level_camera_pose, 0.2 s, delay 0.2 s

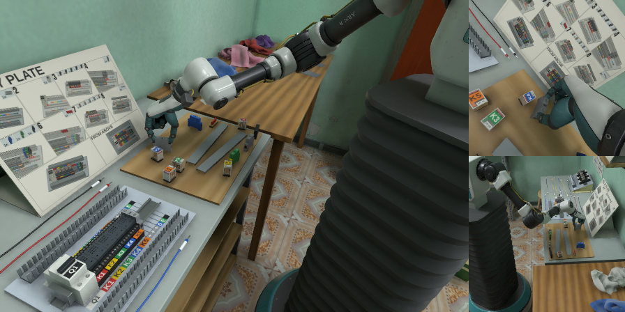R -161 477 740, 0 100 0, -100 0 4, 20, tips 15 21 124, 16 68 126, 7 44 66, -9 40 59, -21 40 53. Base. Camera 1322, 6 57 82, 99 -11 0
R460619435500600500400500504020t500500500i500500500m500500500r500500500l500500500 B500500500

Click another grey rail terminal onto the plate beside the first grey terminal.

R460609427500600500400500508005t501517497i502484495m500501496r499501499l500502498
